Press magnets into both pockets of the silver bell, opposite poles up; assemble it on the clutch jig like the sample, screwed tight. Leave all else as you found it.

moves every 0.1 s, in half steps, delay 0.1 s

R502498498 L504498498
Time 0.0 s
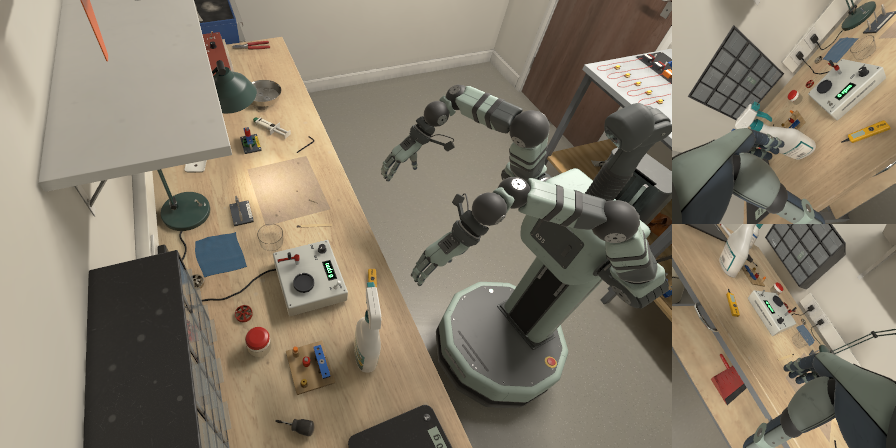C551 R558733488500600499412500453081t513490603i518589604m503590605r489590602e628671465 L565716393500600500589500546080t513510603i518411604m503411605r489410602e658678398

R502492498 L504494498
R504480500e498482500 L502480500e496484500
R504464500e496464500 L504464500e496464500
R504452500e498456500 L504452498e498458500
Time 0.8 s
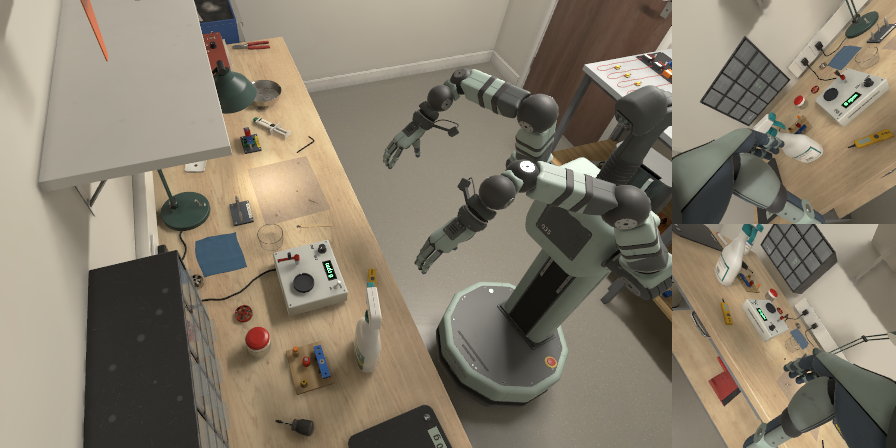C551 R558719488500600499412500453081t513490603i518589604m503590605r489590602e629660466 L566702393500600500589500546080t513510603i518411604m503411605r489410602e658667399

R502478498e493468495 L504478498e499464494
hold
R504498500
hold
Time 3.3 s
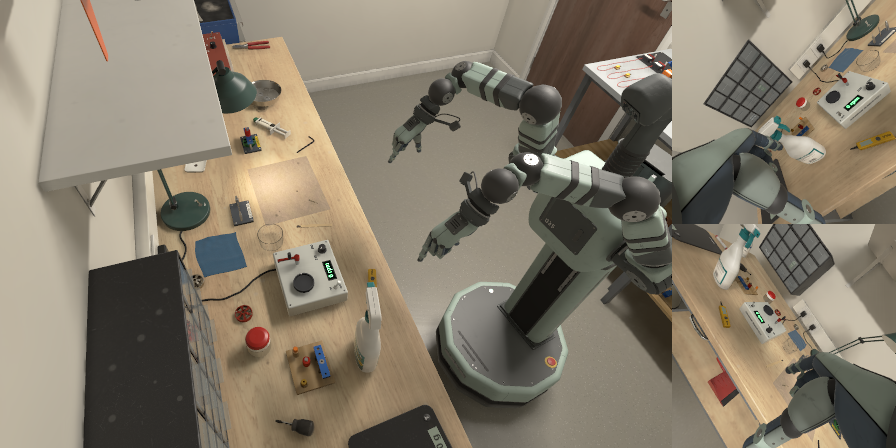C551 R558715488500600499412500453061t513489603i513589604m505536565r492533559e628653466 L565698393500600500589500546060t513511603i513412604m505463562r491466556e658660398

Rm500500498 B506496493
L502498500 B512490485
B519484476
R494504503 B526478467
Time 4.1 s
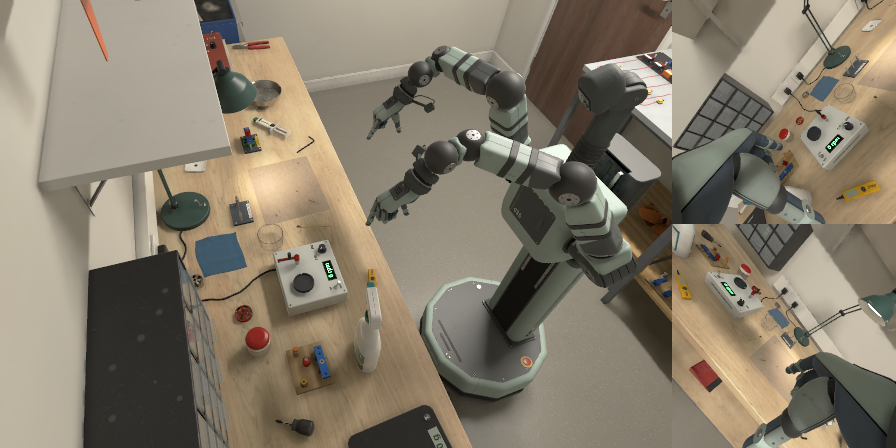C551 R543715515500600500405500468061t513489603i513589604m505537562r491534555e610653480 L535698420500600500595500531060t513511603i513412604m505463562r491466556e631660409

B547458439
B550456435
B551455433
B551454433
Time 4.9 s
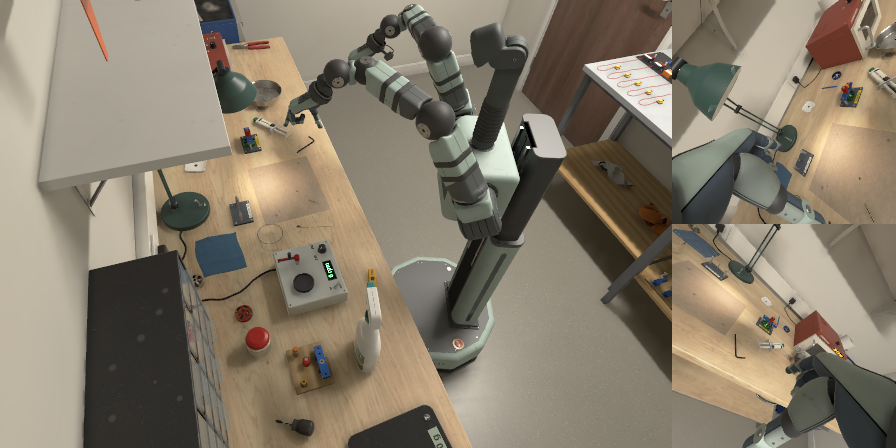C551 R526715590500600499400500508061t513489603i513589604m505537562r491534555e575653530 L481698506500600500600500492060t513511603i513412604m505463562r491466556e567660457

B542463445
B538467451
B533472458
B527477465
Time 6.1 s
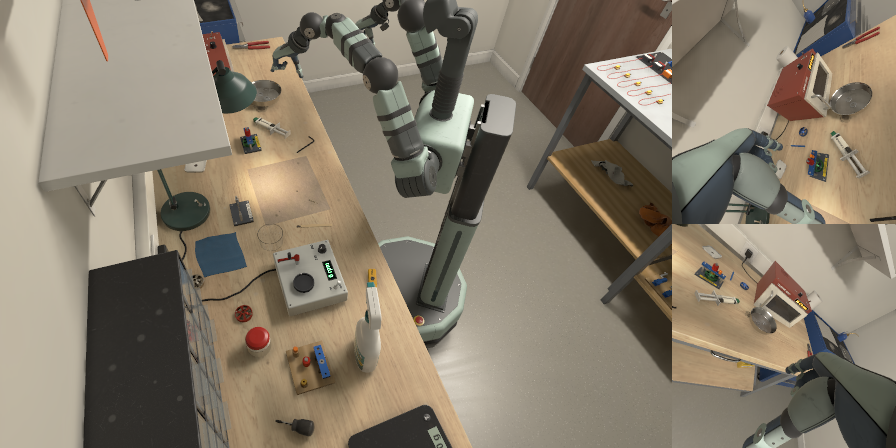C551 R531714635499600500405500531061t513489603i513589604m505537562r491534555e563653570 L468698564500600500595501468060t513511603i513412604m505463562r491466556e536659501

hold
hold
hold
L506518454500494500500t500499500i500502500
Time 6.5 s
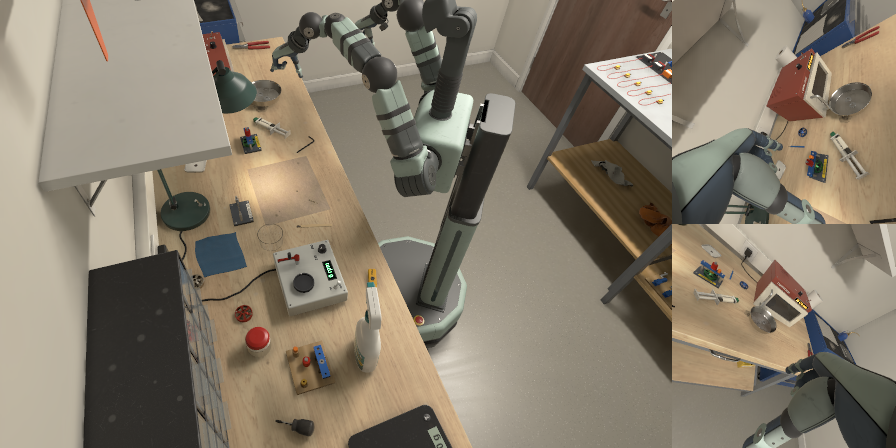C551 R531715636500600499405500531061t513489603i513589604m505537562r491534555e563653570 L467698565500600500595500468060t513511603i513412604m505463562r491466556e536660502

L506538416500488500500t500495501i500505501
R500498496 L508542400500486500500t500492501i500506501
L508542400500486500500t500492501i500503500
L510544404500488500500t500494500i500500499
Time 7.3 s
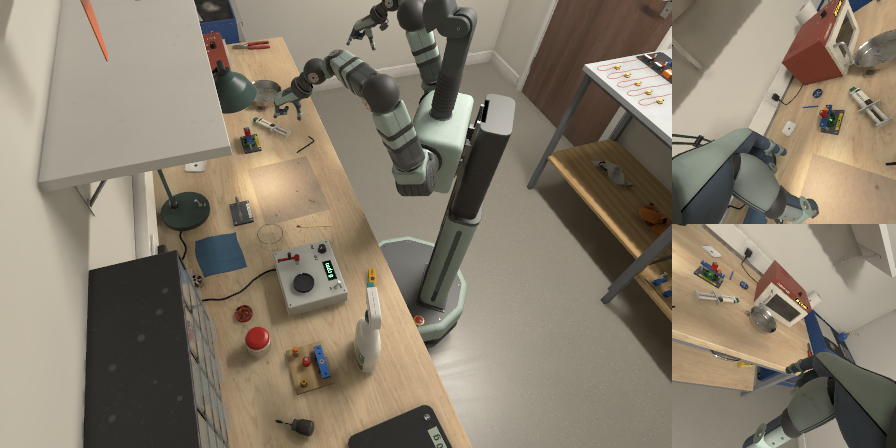C551 R531715636500600499405500531061t513489603i513589604m505537562r491534555e563653571 L469716527499600500599501487043t513499604i513423607m505463562r491466556e534652470

L508544404498486500500t500489500i500503500m500500499r500500499e492510433
L509544406498486500500t500499500i500493498m500500501r501500500e479522425
L507542406500486500500t500501500i500496498m500500501r501500500e468536416
L503540406500486500500i500494498m500500501r500500501e477536421
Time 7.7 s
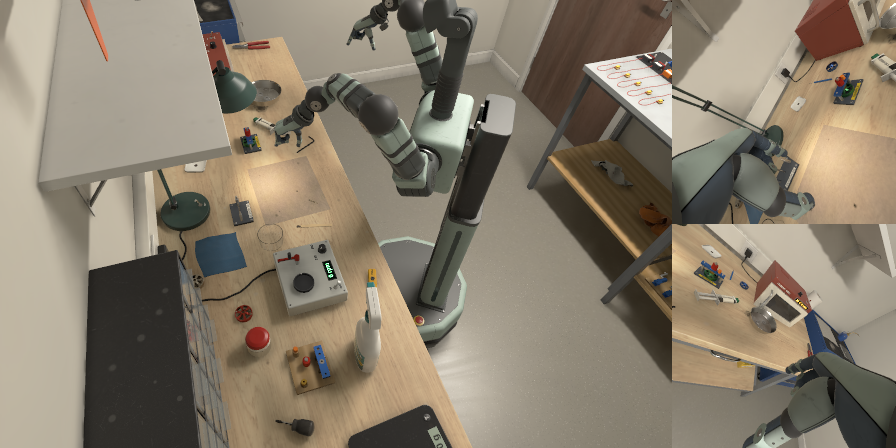C551 R531715636500600499405500531061t513489603i513589604m505537562r491534555e563653571 L470725506500600500600500498038t513494605i513424607m505464562r492466555e532654454

L497540405500486500500i500497498r499500500
L485532408500486500500i500497498
L472526412498486500500i500497498
L460522413498486500500t500497500
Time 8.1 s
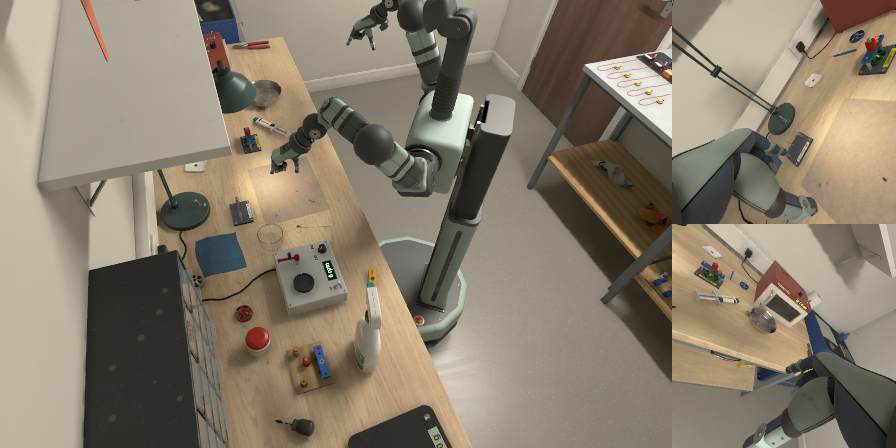C551 R531715636500600500405500531061t513489603i513589604m505537562r491534555e563653571 L468733486499600501600500509042t513498604i513423607m505464563r491466556e529662437

L454520412500486500500t500481499i500511501m500500498r500500498
L454518412500486500500t502466495i502528499m500500497
L454518412500486500500t500505500i500490498m500500499r500500501e490536463
L454518412500486500500i499483497m500500501e490538467
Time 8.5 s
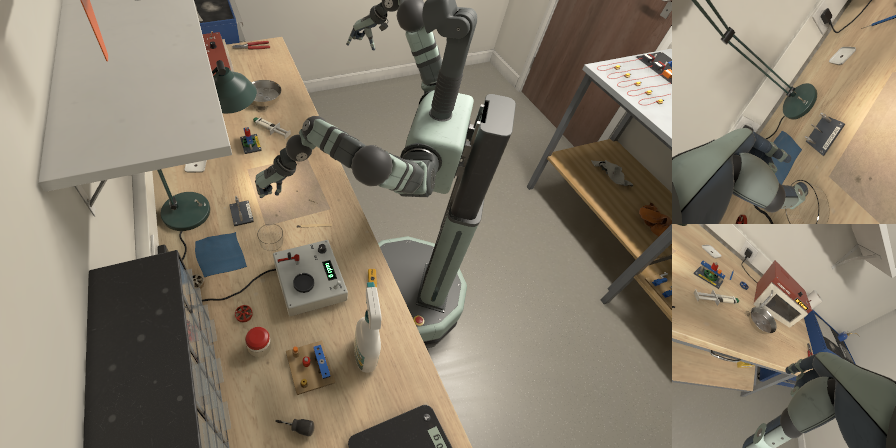C551 R531715636500600500405500531061t513489603i513589604m505537562r491534555e563653571 L457738466500600500598500519010t514476603i514443608m505463561r491466554e528668428

L454520412500486500500i499481497
L454518412500486502500
L454518412498486502500
L450522417498486500500
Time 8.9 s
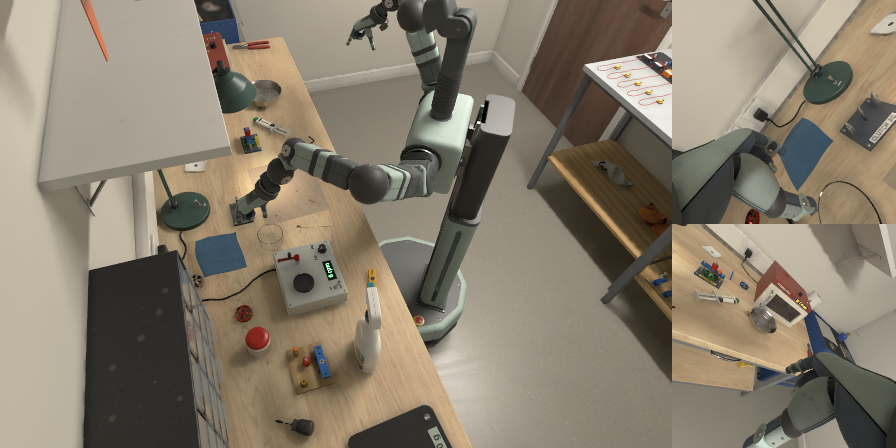C551 R531715636500600500405500531061t513489603i513589604m505537562r491534555e563653571 L446742446500600500595500530041t513497605i513423605m505463562r491466556e527676421

L443524425500486500500
L436528432500486502500
L429532439500488502500
L426534443500490502500
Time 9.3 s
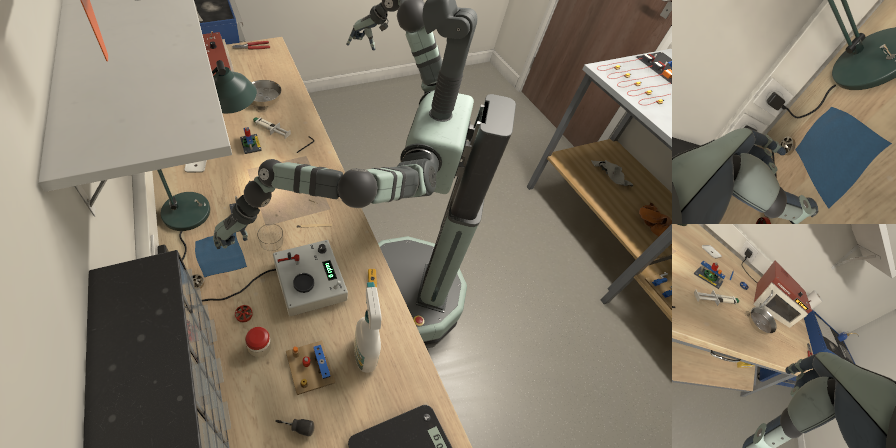C551 R531715636500600500405500531061t513489603i513589604m505537562r491534555e563653571 L433749429500600500592499540042t513498605i513423605m505463562r491466556e521681422

L426536445500490502500
L425540451
L429540457498496502500
L457524475
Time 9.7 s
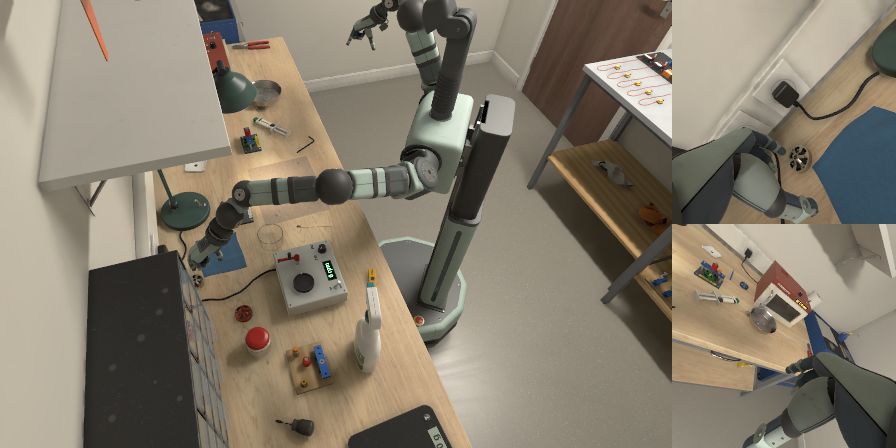C551 R531715636500600500405500531061t513489603i513589604m505537562r491534555e563653570 L416758418501600500590499545042t513498605i513423605m505463562r491466556e507690431

hold
L504494500
hold
hold
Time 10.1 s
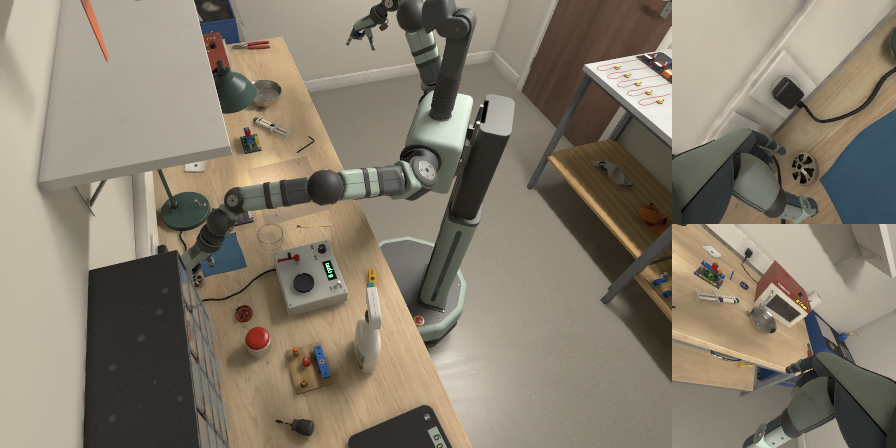C551 R531715636500600500405500531061t513489603i513589604m505537562r491534555e563653570 L412760415500600500589500545042t513498605i513423605m505463562r491466556e502695436

hold
hold
hold
L506496503
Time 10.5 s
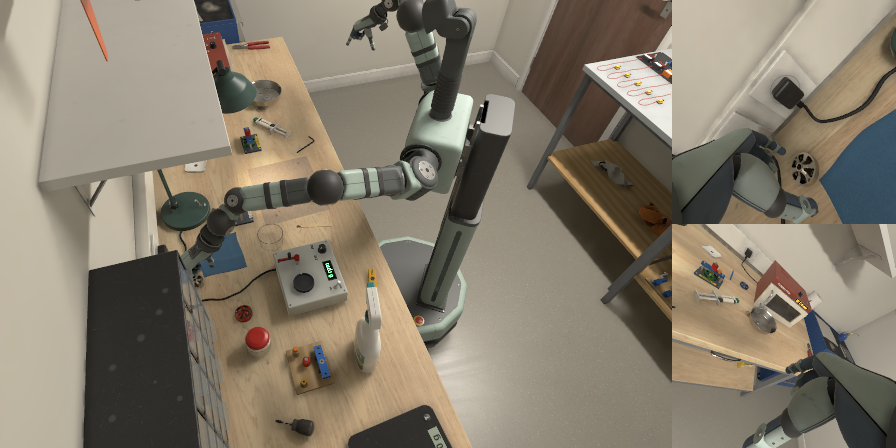C551 R530715636500600500405500531061t513489603i513589604m505537562r491534555e563653570 L412760416500600500589500545042t513498605i513423605m505463562r491466556e502696436

L508494503
hold
hold
hold
L493512493
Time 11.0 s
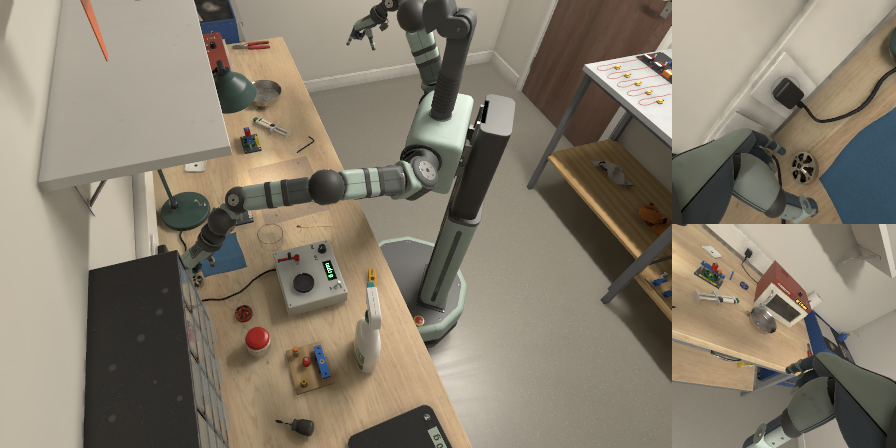C551 R531715636500600500405500531061t513489603i513589604m505537562r491534555e563653570 L412759416500600500589500545042t513498605i513423605m505463562r491466556e503695435

L482526486
L482532486
L485528490
L495524495
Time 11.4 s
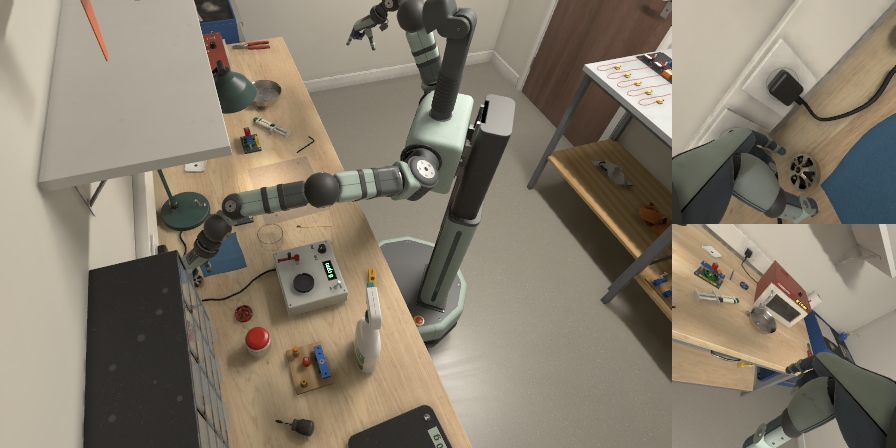C551 R531715636500600500405500531061t513489603i513589604m505537562r491534555e563653570 L409764414500600500589500545042t513498605i513423605m505463562r491466556e499701438

L500518498
L504508500
hold
L504498500
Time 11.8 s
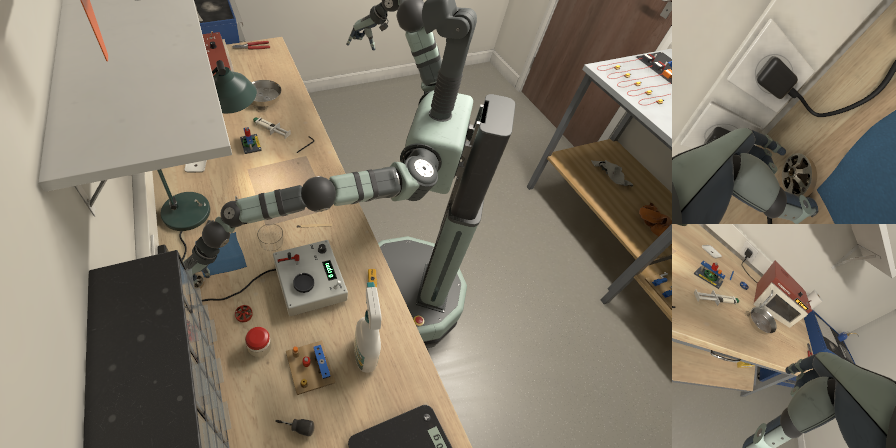C551 R531715636500600500405500531061t513489603i513589604m505537562r491534555e563653570 L407769412500600500589500545042t513498605i513423605m505463562r491466556e498706439

hold
hold
L504498502
L504500502
L504502502
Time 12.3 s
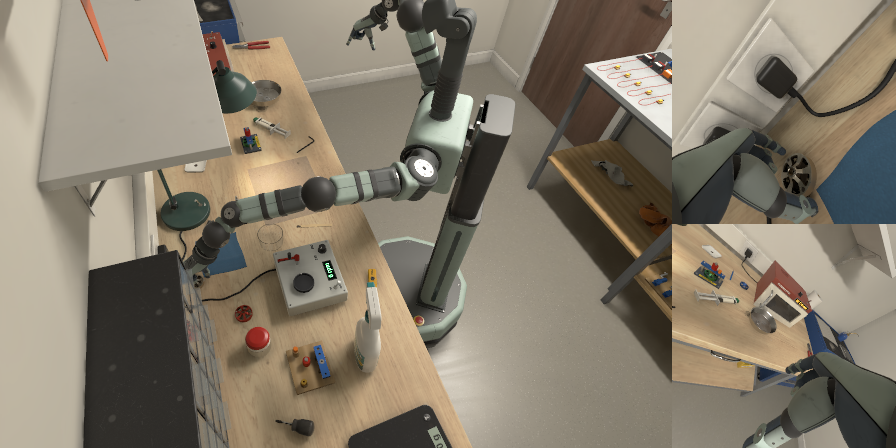C551 R531715636500600500405500531061t513489603i513589604m505537562r491534555e563653570 L407769412500600500589500545042t513498605i513423605m505463562r491466556e498706439

L504502502
L504502500
L504504500
L504504500
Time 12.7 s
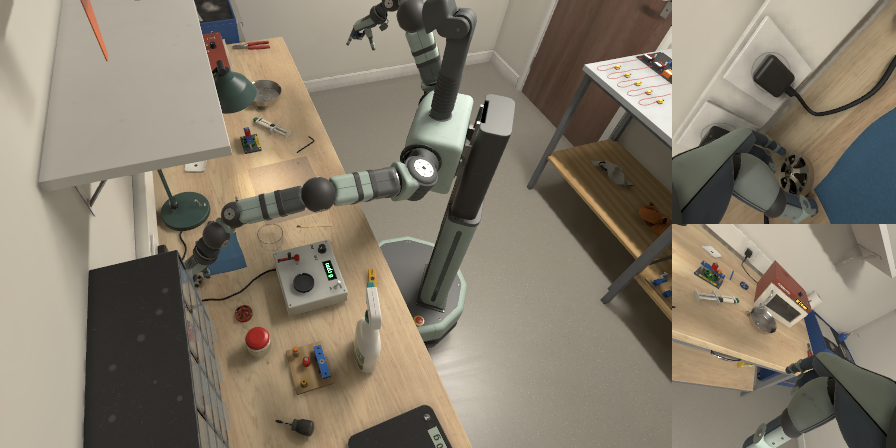C551 R531715636500600500405500531061t513489603i513589604m505537562r491534555e563653570 L407770412500600500589500545042t513498605i513423605m505463562r491466556e498706439

L504502502
L504502502
L504498500i500501500
hold
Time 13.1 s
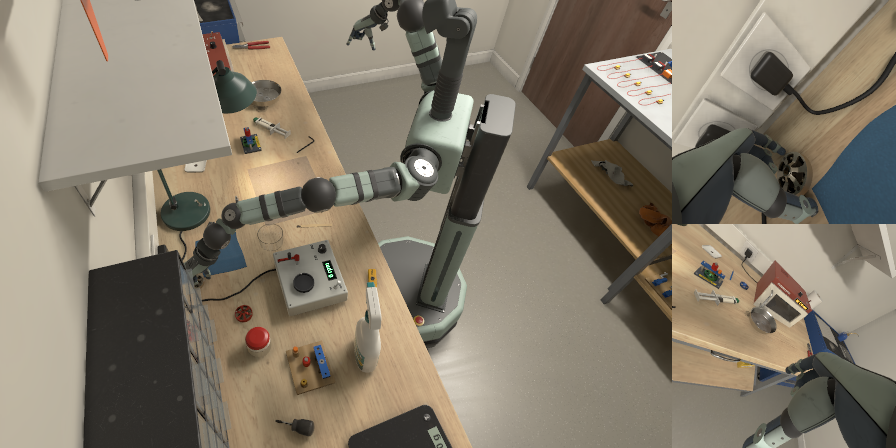C551 R531715636500600500405500531061t513489603i513589604m505537562r491534555e563653570 L407771412499600500589501545042t513498605i513423605m505463562r491466556e498707439

hold
Li499501500
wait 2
L504496502
L504494502t500499500i500503500
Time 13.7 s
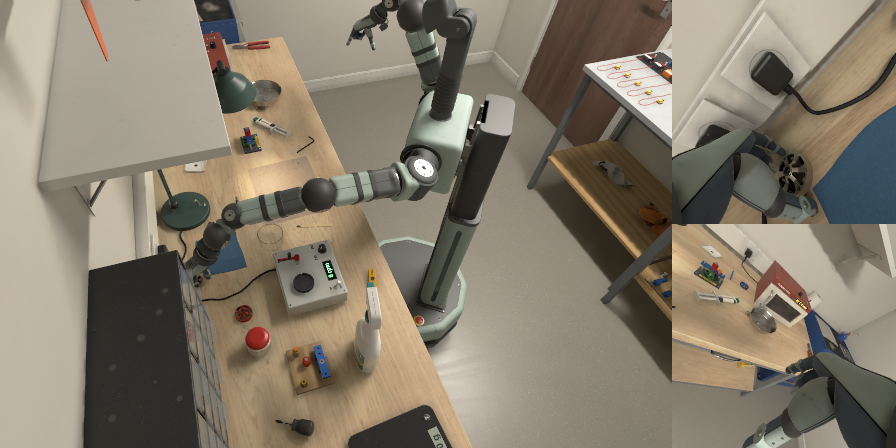C551 R531715636500600500405500531061t513489603i513589604m505537562r491534555e563653570 L407771412500600500589500545042t513498605i512423605m505463562r491466556e498707439

Lt500496500i501506500
hold
Lt499496500i500506500
Lt500496500i500506500
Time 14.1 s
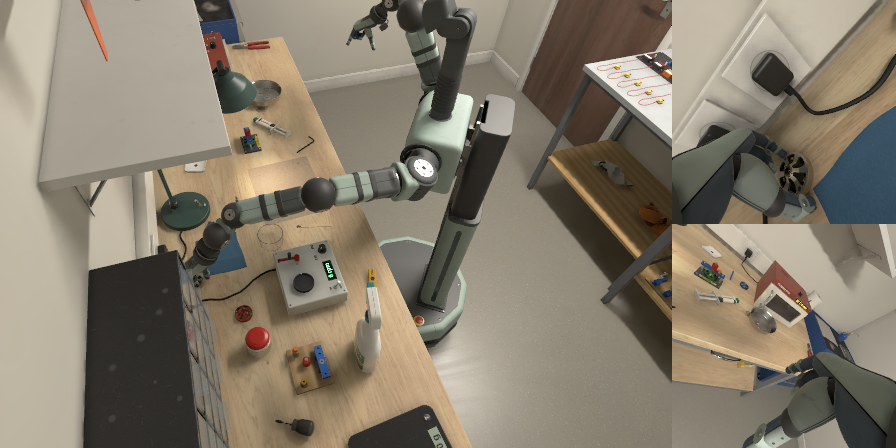C551 R531715636500600500405500531061t513489603i513589604m505537562r491534555e563653570 L407771412500600500589500545037t513496605i513428605m505463562r491466556e498706439

Li500506500
Lt500497500i500505500
Lt500496500i500500501
Li500504500r500500499
Lt501489499i501511498m500500498r500500497
Lt501483498i502519496m500500497
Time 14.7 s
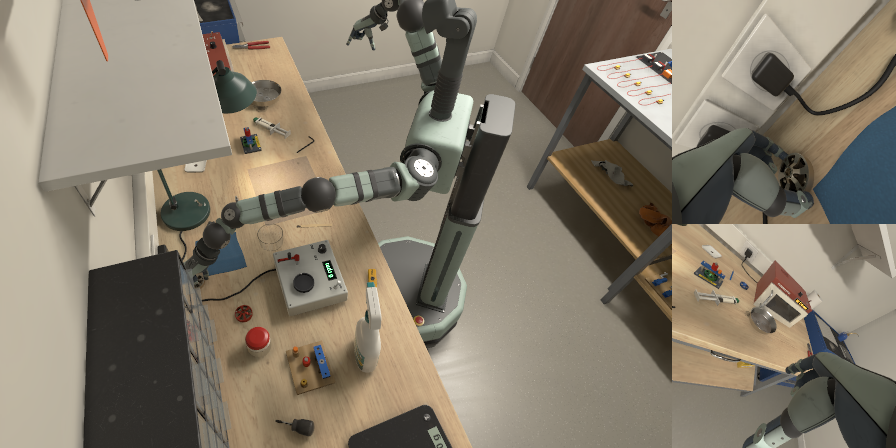C551 R531715636500600500405500531061t513489603i513589604m505537562r491534555e563653570 L407771412500600500589500545030t513491605i513433606m505463562r491466556e498706439

Lt501482498i502518496
Lt501480497i502520496m500500497r500500498
Li502519496m500500497r500500498
Lr500500498
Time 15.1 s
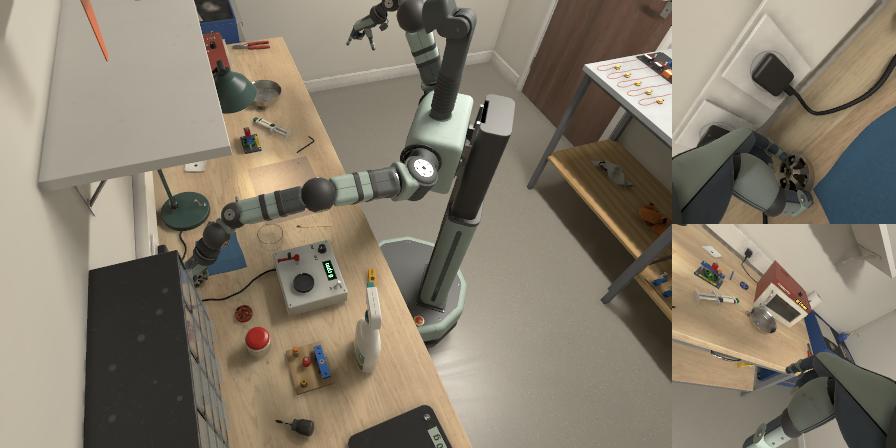C551 R531715636500600500405500531061t513489603i513589604m505537562r491534555e563653570 L407771412500600500589500545028t513491605i513436605m505463559r491466553e498706439

Lm500500497r500500498
hold
L504494500m500500498r500499498
L505482505m500500498r500499498
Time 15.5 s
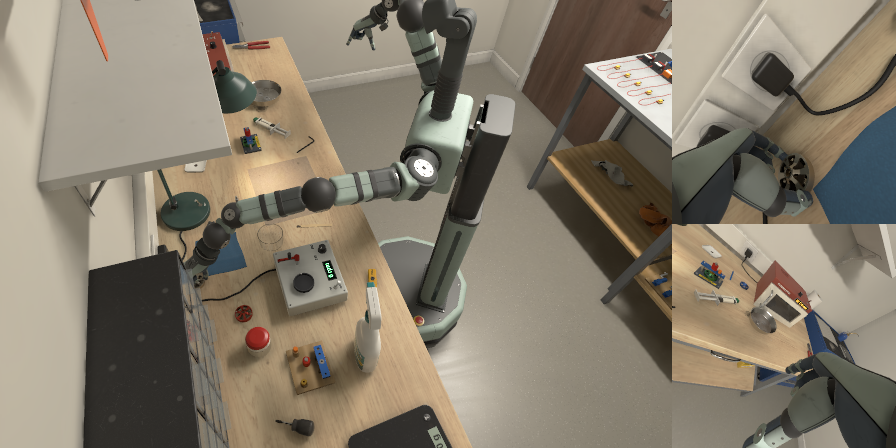C551 R531715636500600500405500531061t513489603i513589604m505537562r491534555e563653570 L407771412500600500589500545028t513490605i513436605m505463555r491466550e498706439

L508466513
L517450528m500499498r500499498
L523438545
L529432558
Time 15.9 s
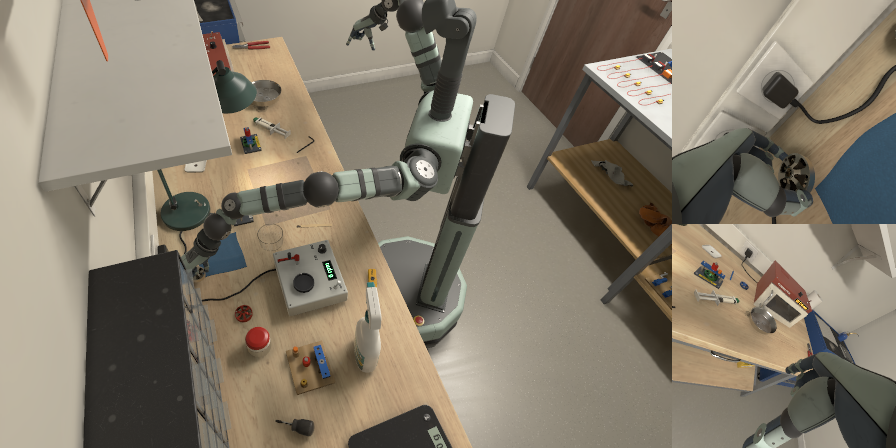C551 R530715636500600500405500531061t513489603i513589604m505537562r491534555e563653570 L409763417500600500589500545028t513490605i513436605m505463553r491465548e499700438

L532432568502502498500
L533446577502508498500
L536464583500514500500
L540482587500518500500
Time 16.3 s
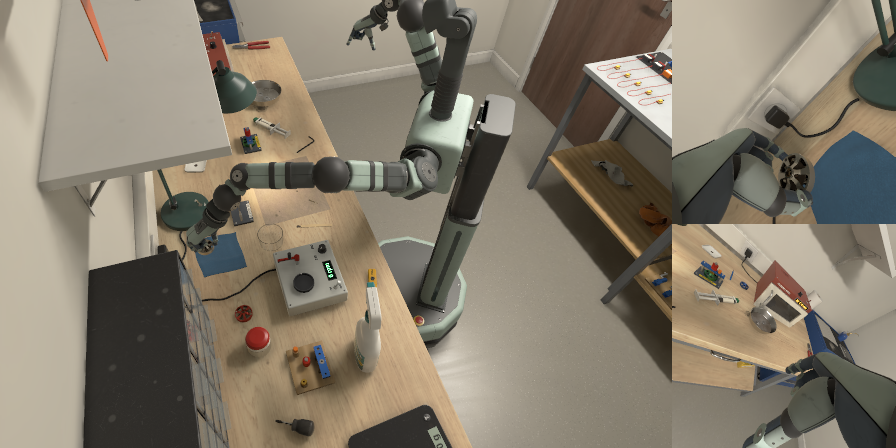C551 R531715636500600500405500531061t513489603i513589604m505537562r491534555e563653570 L416750432500600500591500541029t513490605i513436605m505462553r491464547e505687438

L543492592500520500500
L543496594500524500500
L543496594500524500500e510486501
L543496594500524498500
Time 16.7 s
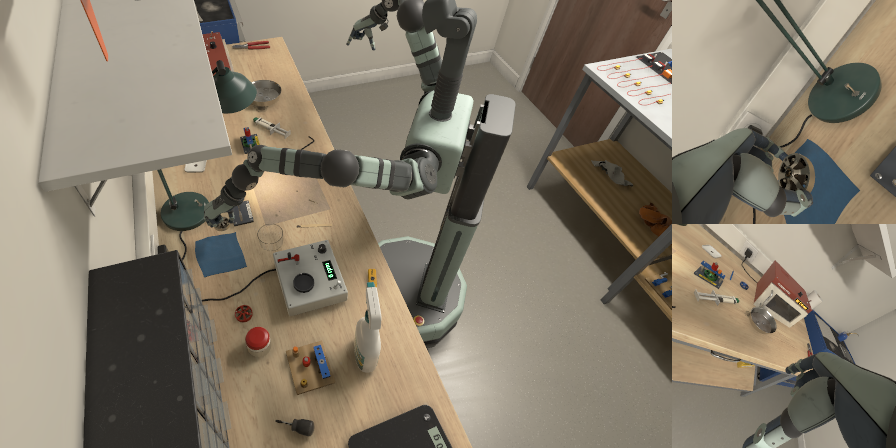C551 R531715636500600500405500531061t513489603i513589604m505537562r491534555e563653570 L423749449500600500596500528029t513490605i513436605m505462553r491464547e511679436

L541496594502524498500
L541496594502524500500
L543496594500524500500
L543496594500522500500
